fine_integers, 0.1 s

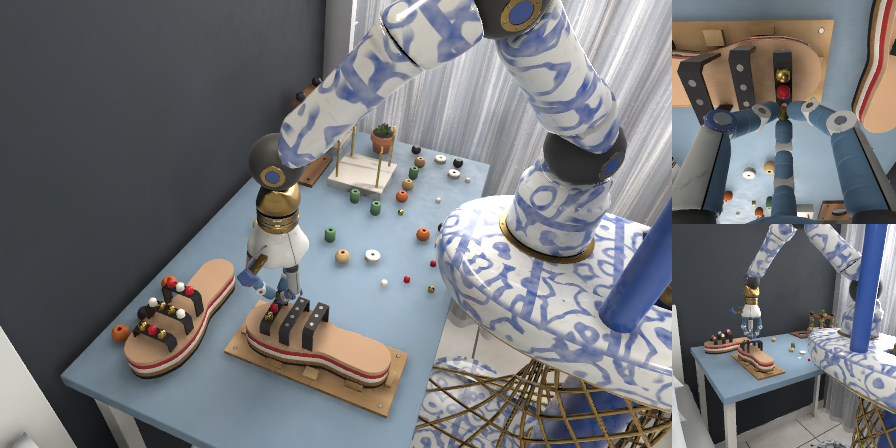R 428 288 886, 0 1 -100, 89 -45 0, 9, tips 0 -13 146, 11 6 147, -11 6 147. Base. Camera 145 742 1490, 29 -70 -65, -90 -43 6
42784,28808,88636,-26753,-16405,-123,912,0,-1312,14629,1082,583,14654,-1069,603,14655,0,0,0

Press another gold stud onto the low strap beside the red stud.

42888,28836,87708,-26746,-16407,-121,0,0,-1018,14499,634,335,14435,-620,342,14435,7,18,5
